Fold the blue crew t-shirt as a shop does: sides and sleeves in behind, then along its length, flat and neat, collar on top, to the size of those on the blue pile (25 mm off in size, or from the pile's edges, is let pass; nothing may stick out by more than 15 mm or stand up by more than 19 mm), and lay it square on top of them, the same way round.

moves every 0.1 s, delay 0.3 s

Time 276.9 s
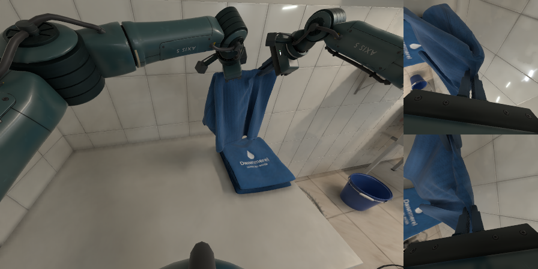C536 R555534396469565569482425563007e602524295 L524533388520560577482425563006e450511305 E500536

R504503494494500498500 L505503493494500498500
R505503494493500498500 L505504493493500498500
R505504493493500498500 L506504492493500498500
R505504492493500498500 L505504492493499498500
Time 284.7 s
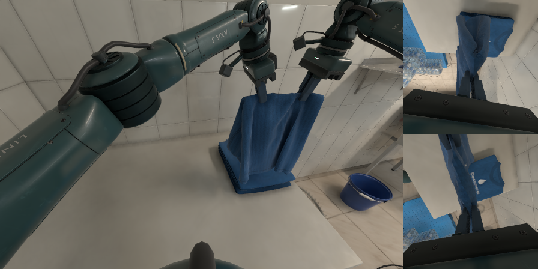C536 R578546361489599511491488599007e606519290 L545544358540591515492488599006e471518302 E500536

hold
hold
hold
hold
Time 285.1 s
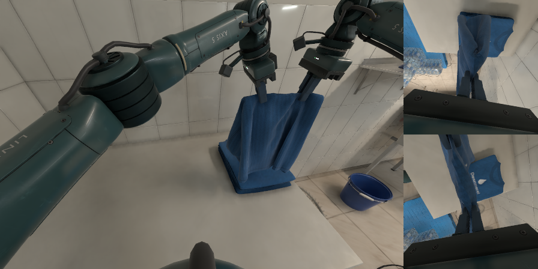C536 R578546361489599511491488599007e606519290 L545544358540591515492488599006e471518302 E500536

hold
hold
hold
hold
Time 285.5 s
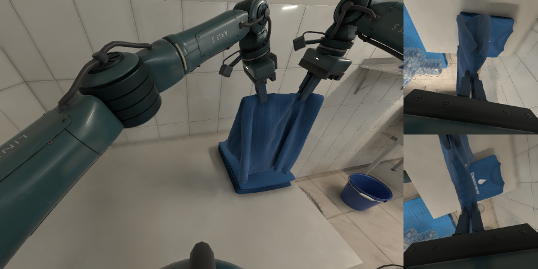C536 R578546361489599511491488599007e606519290 L545544358540591515492488599006e471518302 E500536

hold
hold
hold
hold
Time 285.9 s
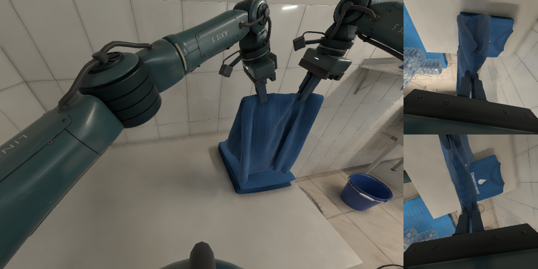C536 R578546361489599511491488599007e606519290 L545544358540591515492488599006e471518302 E500536

hold
R503500481 L503499482499500500500
R505500463499500500500 L505499463498499500500
R507499453497500500500 L506498451496500500500
R507499447493501500500 L507498445492500499500
R505501465494501500500 L504500465
R497502518503500501500e494497507 L497502519504501501500
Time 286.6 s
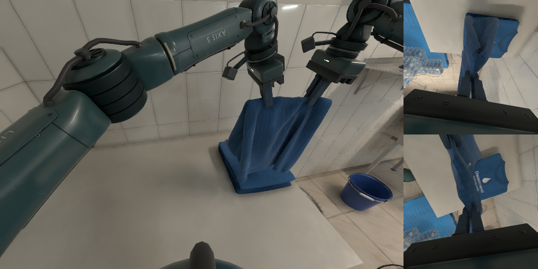C536 R580546348489599509491490599007e615521282 L547544345540591513491490599006e462517305 E500536

R490503565512500501500e477494527 L491504566512501501500
R486504586518500501500e469496535 L487506586518500501500
R484505600530500503500e474506529 L485507599531500502500
R483504610543500504500e480522526 L484506609543500504500
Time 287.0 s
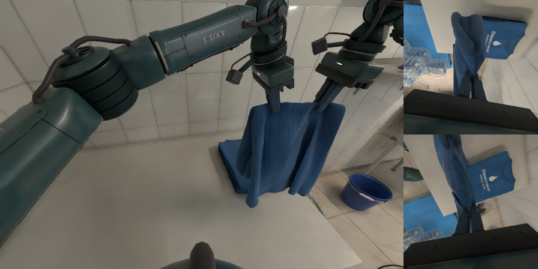C536 R579546353488598513492486599007e614521283 L546544350539591516491486599006e463518305 E500536

R488512583536500503500e489535520 L488513583536500504500
R496526540518500501500e500532507 L496525540519500502500
R504554514506499500500 L504553512506499500500
R508584505501497500500 L509584501500497500500
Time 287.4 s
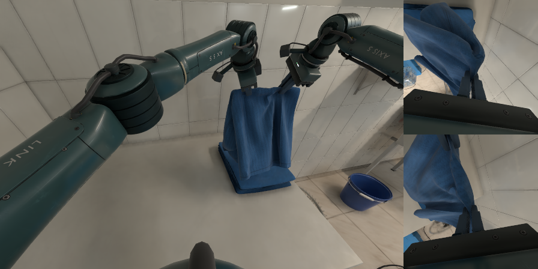C536 R573550393484581557493442581007e604529294 L540548390536575556493442581006e472524303 E500536

R513593499498495500500 L513592493498496500500
R515578490497495500500 L516577483496495500500
R513556482498496500500 L514556476497495500500
R511543479499496500500 L512542474499496500500
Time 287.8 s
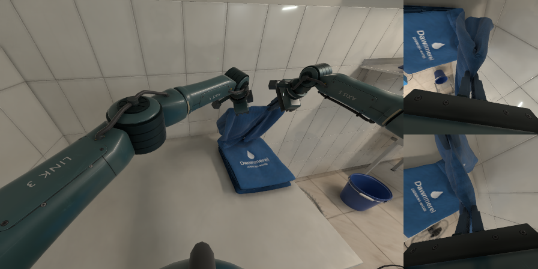C536 R576581396482579558490439579007e608544293 L543580392533573560490439579006e471539306 E500536

R507528486 L507528483
R503511495 L503512494
hold
R500499500
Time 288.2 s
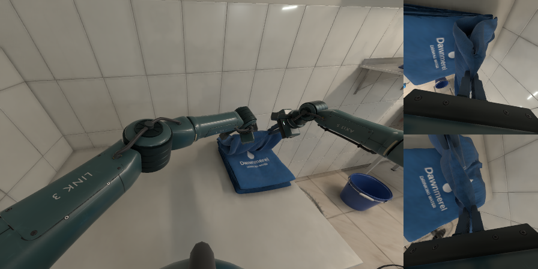C536 R581601389479580556486441579007e613552287 L548600383530574560485441580006e473547306 E500536

hold
hold
hold
hold
hold
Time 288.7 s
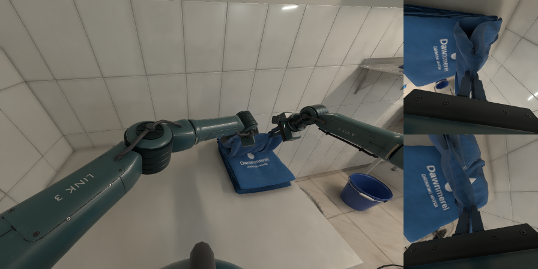C536 R581602389479580556486441580007e613552287 L549600383530574560485442580006e473547305 E500536

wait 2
R500502498 L500502498501500499500
R501505495500499500500 L502504496
R502508493501499500500 L503507493501499500500
R503509492 L503509490501499500500
R503511490501499500500 L503511489501500500500
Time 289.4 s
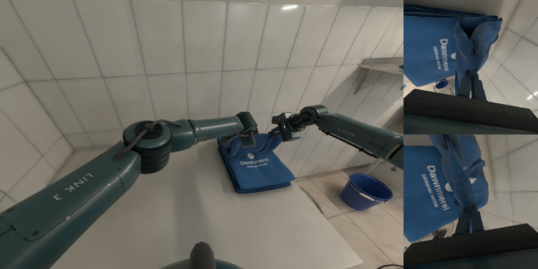C536 R581603388479580556485441579007e614553286 L549601382530574561485441579006e472547306 E500536

R502512489 L503512489501500500500
R503514487501500500500 L503513487502499500500
R504514486502500500500 L503514486
R504514486502499500500 L503514486502499501500
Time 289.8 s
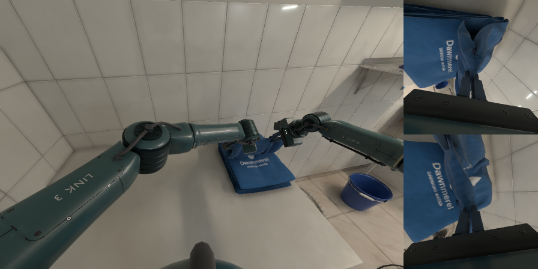C536 R582607384478579557484440578007e617554282 L550605378530573562484440578006e471548306 E500536

R503515485502499501500 L504514485
R503514485 L504514484502500500500
R504513485501500500500 L504513484502500500500
R503513485502500500500 L503513485
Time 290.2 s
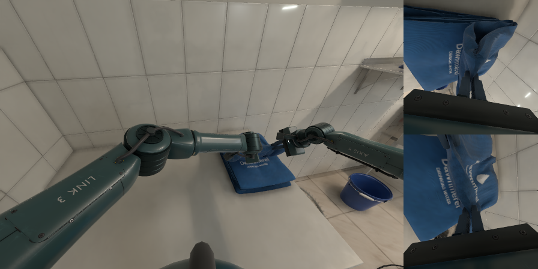C536 R584614378477578559484437576007e620556276 L552612371528571564484437576006e472550306 E500536

R503513485502500501500 L504513485501500501500
R503512485502500501500 L504512485502500501500
R503511487 L503510486502500500500
R502510488501500500500 L502509488502500500500
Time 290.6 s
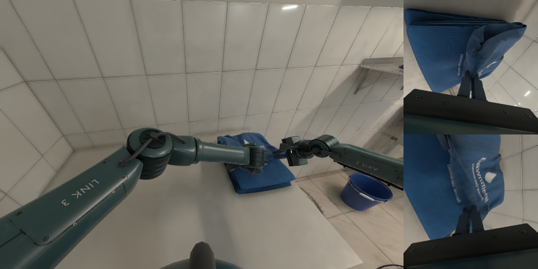C536 R585620371477576561484436575007e624557271 L553618365528570566484436575006e472552305 E500536

R502508489501500500500 L502508489
R502507490501500500500 L502507490501500500500
R501505493 L501505493501500500500
R501503496 L501503497
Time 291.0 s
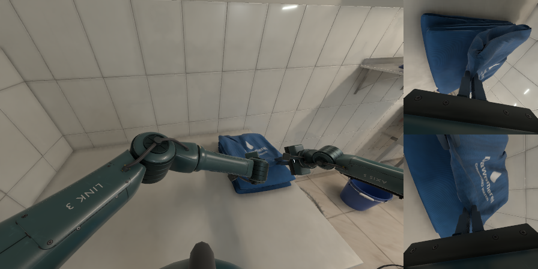C536 R586624366477575562485434574007e626558266 L554622359528568568484434573006e473554305 E500536

hold
hold
hold
hold
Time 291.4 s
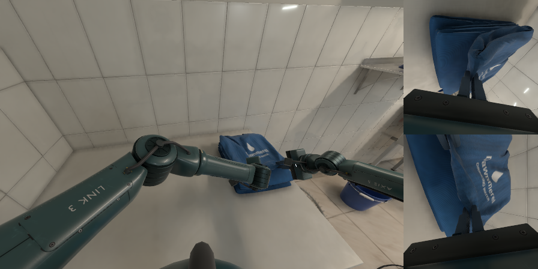C536 R587625364477574563485434573007e626558265 L555623357528568568484433573006e474555304 E500536

hold
hold
R500500500501500500500
hold
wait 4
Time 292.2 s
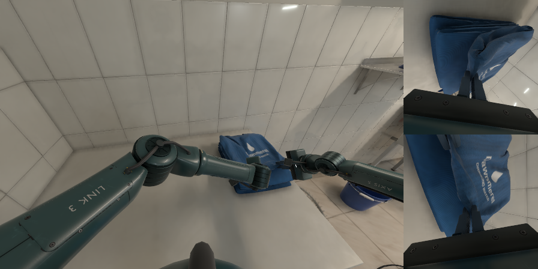C536 R587625364477574563485433573007e626558265 L555623357528568568484433573006e474555304 E500536

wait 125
R500499500 L500499500
R499497503 L499497501
R499494506e499495504 L498494504
R498491507 L498491507499501500500
R498488508499500500500 L498489509
R498487510 L497487510
R497486511499500500500 L497486511499500500500
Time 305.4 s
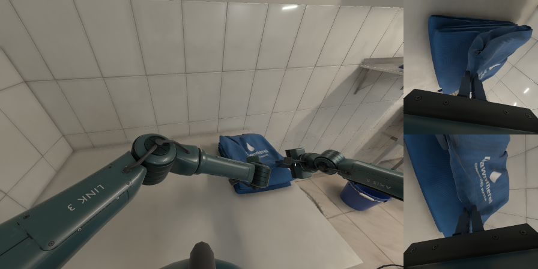C536 R586624366477574563485433573007e626557266 L554622358528568568485433573006e473554305 E500536

R497485511 L497484511
R497482511499500500500 L497483512499500500500
R496481510498500499500 L497482511498500500500
R496480510498500499500 L496480511498499499500
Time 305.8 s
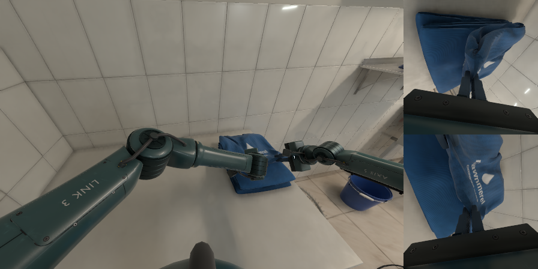C536 R585618370476575562485434574007e624556270 L553616363528569566485435574006e471550306 E500536

R497479509498500499500 L496478509498499499500
R497477507498500500500 L497477507498500500500
R497476504497500500500 L497477505498500500500
R497476503497500499500 L496476504497500499500
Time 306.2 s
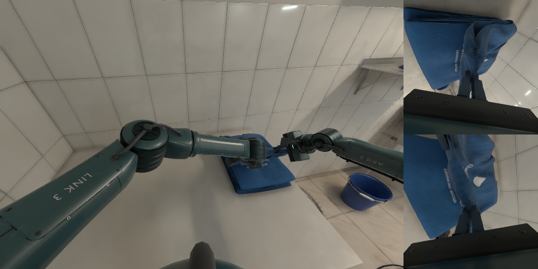C536 R584610374477577560484436576007e623554273 L552608368528571565484437576006e469546307 E500536

R496474503497500499500 L496474502497500499500e494483502
R496473502496500499500 L496473502496500499500
R496472501495500499500 L496473502496500499500
R495472501495500499500 L495472503496500499500
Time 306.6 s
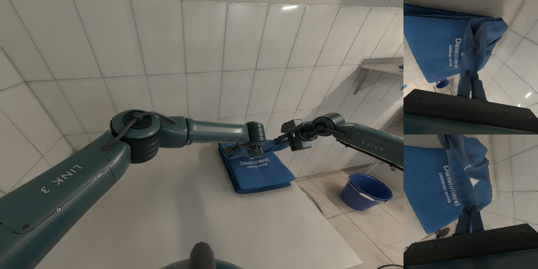C536 R582599376478579557484440578007e621550276 L550597370529573561484441579006e466539308 E500536

R494472501495500499500 L494472502495500499500
R494472501495500499500 L494471501495500499500
R494472500495500499500e493485511 L494472500495500499500
R494472500495500499500e491484510 L494473500495500499500
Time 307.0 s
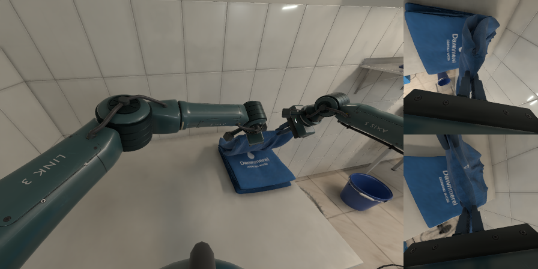C536 R580586377479584551483446582007e619546280 L548585370530577557483446582006e463533309 E500536

R494474499495500499500 L493474500495500499500
R494475498495500498500 L493475499495500499500
R493476498496500499500 L493476498495500499500
R491476498496500499500 L492477498495500499500
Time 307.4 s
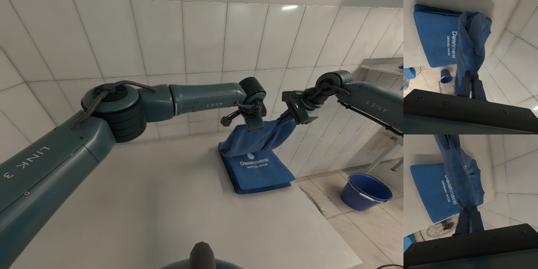C536 R577575377480588544483453586007e615540285 L545574370532580550483453586006e461529309 E500536

R491478497496501499500 L491478499496500500500
R491479497496501499500 L490479499496501500500
R491481496496501499500 L490480498496501499500
R491482496496501499500 L491482497496501499500
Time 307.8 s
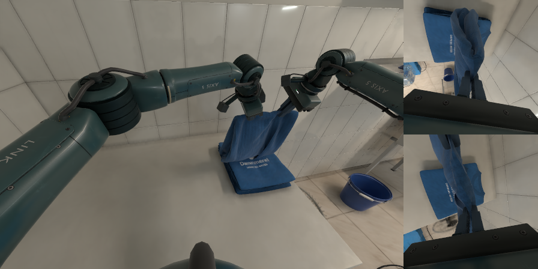C536 R574565376482591538482459589007e611535289 L542563369533583544482459590006e459524308 E500536

R491483496496501499500 L491484497496501499500
R492484496496501500500 L491484498496501499500
R492486497497501500500 L492486498
R493488497498501499500 L493488498497500500500
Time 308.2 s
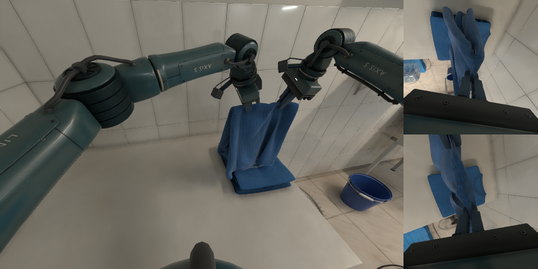C536 R570556374483593533483465592007e607531293 L538555368534585539483465592006e456521308 E500536

R493490497498500499500 L494490498497500500500
R495492498498500500500 L495491498498501500500
R497495499 L497495499
hold
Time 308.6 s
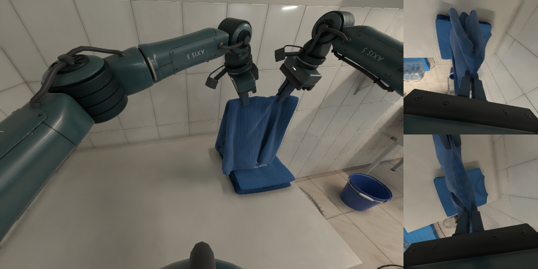C536 R567550373485594529484469594007e604527295 L534549367535587534484470594006e455519307 E500536

hold
hold
hold
hold
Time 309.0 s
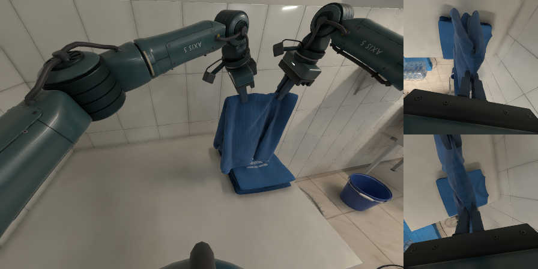C536 R566549372484595528484470594007e603526295 L533547367536587533485471594006e454519307 E500536

hold
hold
hold
hold
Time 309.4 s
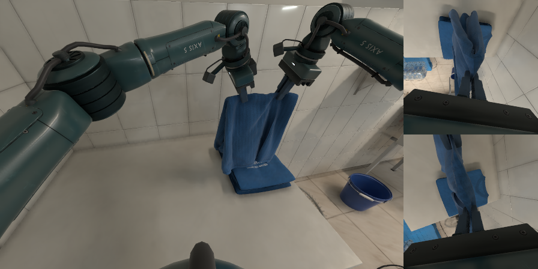C536 R566549372484595528484470594007e603527295 L533547367536587533484470594006e455519307 E500536

hold
hold
B495500502
B484500509
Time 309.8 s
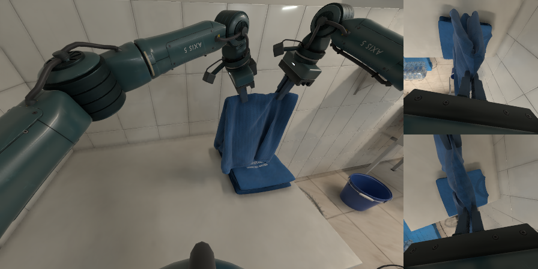C536 R566549372484595528484470594007e603527295 L533547367536587533485470594006e455519307 E500536

B469500517
B456500524
B447501528
R500499498 B444500530
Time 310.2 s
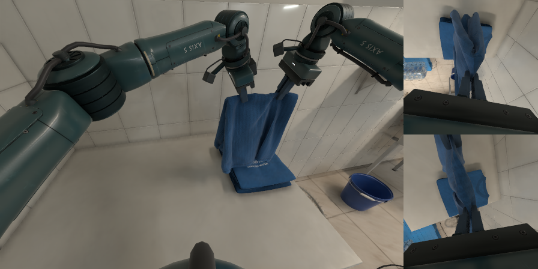C537 R566549372484595527484470594007e602526293 L533548367535588533485471594006e454519304 E500536

B446500529
B453500526
B465500519
B480500511
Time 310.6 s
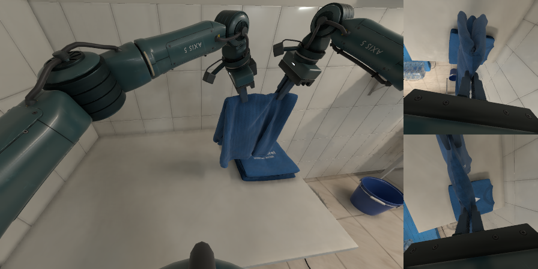C536 R566549372484595528484470594007e602527293 L534547367536587533485470594006e454519304 E500536

hold
hold
hold
hold
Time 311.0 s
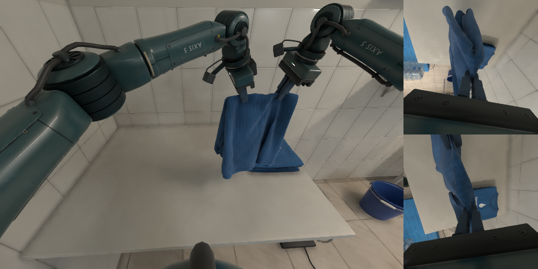C536 R566549372485595528484470594007e603527296 L534547367536587534485470594006e455519308 E500536

hold
hold
hold
hold
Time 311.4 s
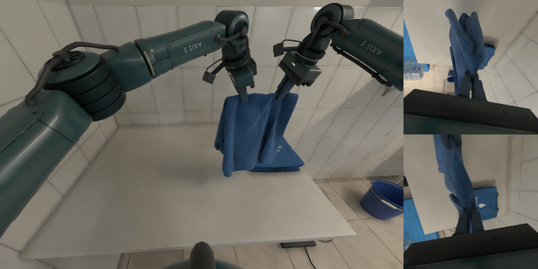C536 R566549372484595528484470594007e603527295 L533547367536587533485471594006e455519307 E500536

hold
hold
L500500500
hold
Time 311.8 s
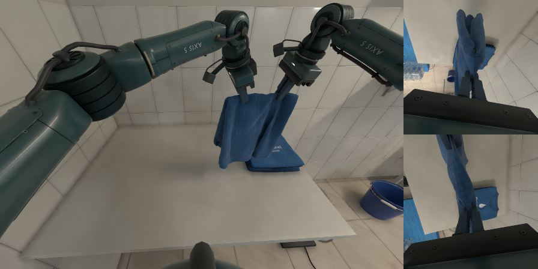C536 R566549372484595528484470594007e603527295 L533547367536587533485470594006e455519307 E500536

hold
hold
hold
hold
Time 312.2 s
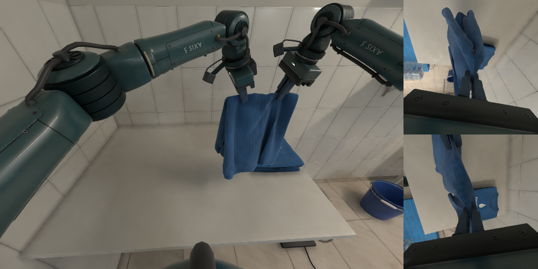C536 R566549372484595528484470594007e603527295 L533547367536587533485470594006e455519307 E500536

hold
hold
hold
hold
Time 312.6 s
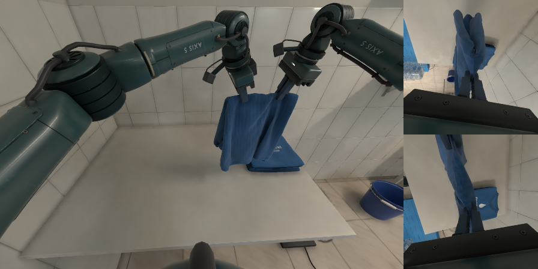C536 R566549372484595528484470594007e603527295 L533547367536587533485470594006e455519307 E500536

hold
hold
hold
hold
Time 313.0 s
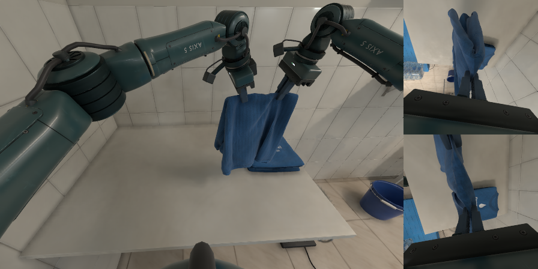C536 R566549372484595528484470594007e603527295 L533547367536587533485470594006e455519307 E500536

hold
hold
hold
hold
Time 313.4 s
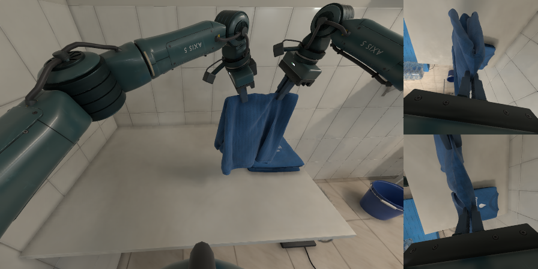C536 R566549372484595528484470594007e603527295 L534547367536587533485470594006e455519307 E500536

hold
hold
hold
hold
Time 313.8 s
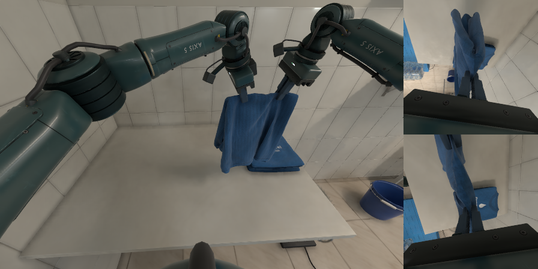C536 R566549372484595528484470594007e603527295 L534547367536587533485470594006e455519307 E500536

hold
hold
hold
hold
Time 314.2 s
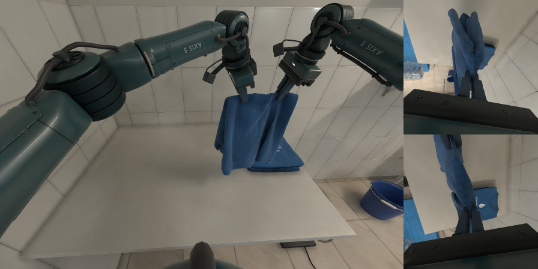C536 R566549372484595528484470594007e603527295 L534547367536587533485470594006e455519307 E500536

hold
hold
hold
hold
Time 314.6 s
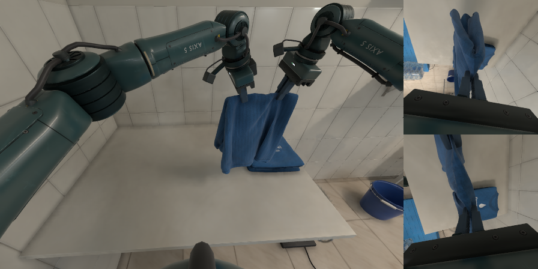C536 R566549372484595528484470594007e603527295 L534547367536587533485470594006e455519307 E500536

hold
hold
hold
R499500501 L499500501
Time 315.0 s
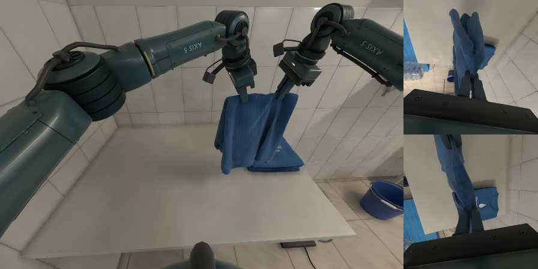C536 R566549372484595528484470594007e603527295 L534547367536587533485470594006e455519307 E500536

R497500504500501500500 L497500505
R494500509 L494500509501500500500
R492500512501501500500 L492500512502501500500
R491500513502501500500 L490501515502501500500
R490501514503501500500 L490501515502501500500
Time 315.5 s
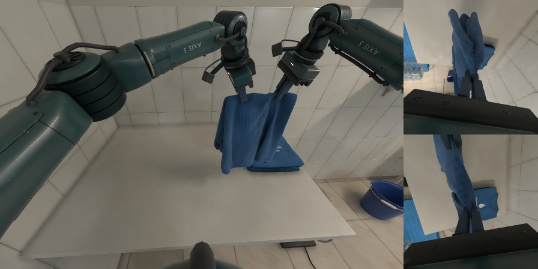C536 R565549374485595528485470594007e601526296 L532547369536587534485470594006e454519308 E500536

R489501514503502500500 L489501516502501500500
R488502515502502501500 L487502517502501500500
R487502516502502501500 L486503518503502500500
R485503516503502500500 L486503518503502501500
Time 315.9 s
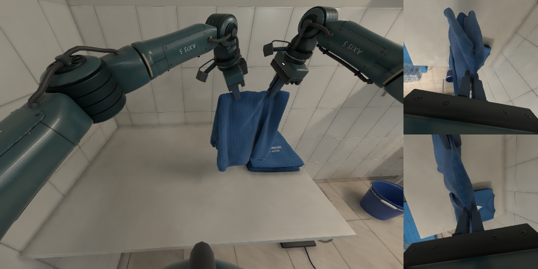C536 R560549380485594531487467593007e596526300 L528547376536586536487467593006e454520308 E500536

R484504515503502500500 L485503518503502501500
R483504515503502500500 L484504518502502500500
R482505515503503500500 L481505519502502500500
R481506515502503500500 L480506518503503500500
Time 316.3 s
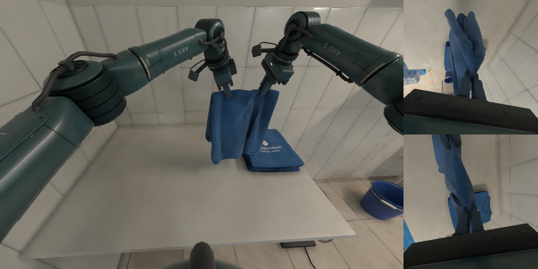C536 R554551387485593535490463592007e589526303 L521549384536585538490463592006e453522309 E500536

R480506514502503500500 L480506518503503500500
R478506513503504500500 L478508518502504500500
R477509512503505500500 L477510518502505500500
R474512511503506501500 L474512518503505500500
